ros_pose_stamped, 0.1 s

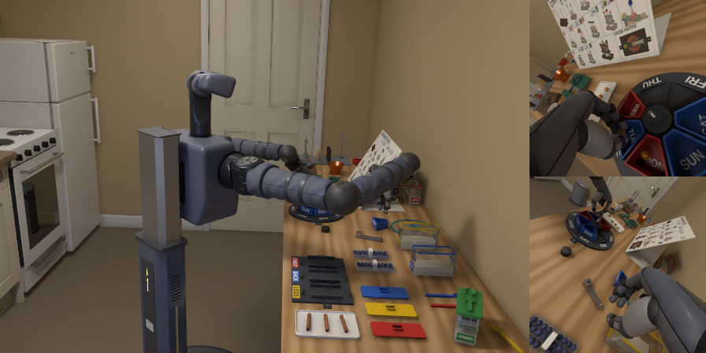R 480 -460 153, 2 6 -100, 62 78 6, 15, tips 15 32 124, 23 62 126, 7 62 125, -10 40 66, -22 39 59. L 584 -24 60, 3 0 -100, -100 3 -3, 5, tips 15 -36 124, 24 -55 125, 6 -56 125, -10 -42 58, -22 -41 52. Base. Camera -924 -1321 744, 66 69 -29, 72 -69 3
right_pose: {position: {x: 0.4801, y: -0.4602, z: 0.1526}, orientation: {x: -0.329, y: -0.944, z: -0.031, w: 0.000}}
right_gripper: {position: 0.0149}
right_thumb: {thumb_x: 0.0146, thumb_y: 0.0319, thumb_z: 0.1244}
right_index: {index_x: 0.0235, index_y: 0.0618, index_z: 0.1259}
right_middle: {middle_x: 0.0066, middle_y: 0.0618, middle_z: 0.1252}
right_ring: {ring_x: -0.0100, ring_y: 0.0399, ring_z: 0.0657}
right_little: {little_x: -0.0217, little_y: 0.0389, little_z: 0.0594}
left_pose: {position: {x: 0.5836, y: -0.0238, z: 0.0597}, orientation: {x: -0.698, y: 0.716, z: -0.013, w: 0.011}}
left_gripper: {position: 0.0048}
left_thumb: {thumb_x: 0.0152, thumb_y: -0.0358, thumb_z: 0.1243}
left_index: {index_x: 0.0242, index_y: -0.0550, index_z: 0.1253}
left_middle: {middle_x: 0.0059, middle_y: -0.0560, middle_z: 0.1251}
left_ring: {ring_x: -0.0097, ring_y: -0.0422, ring_z: 0.0577}
left_little: {little_x: -0.0218, little_y: -0.0415, little_z: 0.0521}
base: {forward: 0.0000, left: 0.0000, turn_left: 0.000}

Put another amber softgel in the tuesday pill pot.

right_pose: {position: {x: 0.4802, y: -0.4602, z: 0.1525}, orientation: {x: -0.329, y: -0.944, z: -0.031, w: 0.000}}
right_gripper: {position: 0.0155}
right_index: {index_x: 0.0234, index_y: 0.0618, index_z: 0.1259}
right_middle: {middle_x: 0.0066, middle_y: 0.0619, middle_z: 0.1251}
right_ring: {ring_x: -0.0100, ring_y: 0.0400, ring_z: 0.0659}
right_little: {little_x: -0.0215, little_y: 0.0389, little_z: 0.0594}
left_pose: {position: {x: 0.5839, y: -0.0233, z: 0.0599}, orientation: {x: -0.698, y: 0.716, z: -0.013, w: 0.011}}
left_gripper: {position: 0.0000}
left_thumb: {thumb_x: 0.0152, thumb_y: -0.0388, thumb_z: 0.1233}
left_index: {index_x: 0.0242, index_y: -0.0540, index_z: 0.1253}
left_middle: {middle_x: 0.0059, middle_y: -0.0540, middle_z: 0.1241}
left_ring: {ring_x: -0.0097, ring_y: -0.0423, ring_z: 0.0576}
left_little: {little_x: -0.0215, little_y: -0.0416, little_z: 0.0520}
base: {forward: 0.0001, left: 0.0000, turn_left: 0.000}
